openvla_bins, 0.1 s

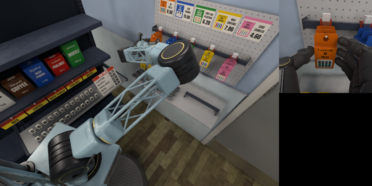R 98 -382 975, 68 -49 54, 73 52 -45, 53, tips 0 -39 176, 30 37 178, 0 37 178, -30 37 178. Base. Camera 835, -4 -62 -78

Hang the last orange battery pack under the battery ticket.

128 128 128 128 128 128 91 128 128 128 128 128 128 128 128 128 128 128 128 128 128 128
